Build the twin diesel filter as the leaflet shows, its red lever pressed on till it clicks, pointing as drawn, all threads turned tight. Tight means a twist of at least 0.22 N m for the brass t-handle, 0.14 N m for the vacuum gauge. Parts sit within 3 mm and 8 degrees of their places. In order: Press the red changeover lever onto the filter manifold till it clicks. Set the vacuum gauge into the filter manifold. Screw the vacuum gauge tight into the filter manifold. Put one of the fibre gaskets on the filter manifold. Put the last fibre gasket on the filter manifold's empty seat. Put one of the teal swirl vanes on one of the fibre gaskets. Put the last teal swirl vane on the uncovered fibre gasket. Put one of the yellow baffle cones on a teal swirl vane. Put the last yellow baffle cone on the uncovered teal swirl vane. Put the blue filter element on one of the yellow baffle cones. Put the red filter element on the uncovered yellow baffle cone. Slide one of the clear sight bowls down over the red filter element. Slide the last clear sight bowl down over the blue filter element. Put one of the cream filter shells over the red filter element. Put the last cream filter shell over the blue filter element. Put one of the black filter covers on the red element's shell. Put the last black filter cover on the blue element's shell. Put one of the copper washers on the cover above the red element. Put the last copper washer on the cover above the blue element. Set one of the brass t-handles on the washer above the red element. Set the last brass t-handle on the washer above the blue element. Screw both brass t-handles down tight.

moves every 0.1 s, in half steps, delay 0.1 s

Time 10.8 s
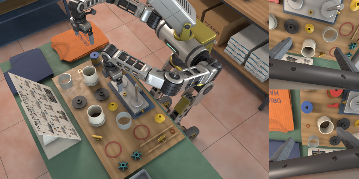C555 R424744493500600500580500441110e455714551 L472750423500600500559500420110e538707393

B501500536
B501500528
R500500502 L500500502 B500500519
B500500509
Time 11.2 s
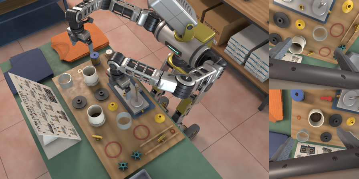C555 R425745478500600500586500449110e450714541 L479750413500600500568500426110e546707390

R499500504
R498500502500502500500 L498500502
hold
hold
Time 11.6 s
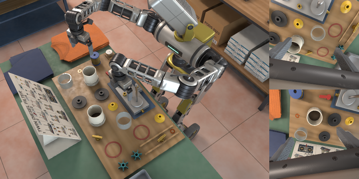C555 R425745478500600500586500449110e450714541 L479750413500600500568500427110e546707391

R502500500500498500500 L500500498
R508500501500490500500 L496498486497504505500
R519498504500480500500 L490498471491508509500
R533500504500464500500 L485504448486514516500
